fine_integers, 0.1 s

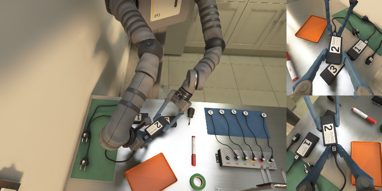R 619 -350 65, -8 48 -88, 97 25 5, 20. L 586 -254 67, 21 -68 -70, -97 -24 -6, 49. Camera 854 -462 814, -50 22 -84, 41 91 0
61909,-34981,6492,-16643,-21698,-4863,1951,58624,-25432,6738,19963,-16013,8853,4890

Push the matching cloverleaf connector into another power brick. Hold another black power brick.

62027,-35571,6340,-16783,-21709,-4855,44,58510,-25346,6974,19832,-15980,8940,3907
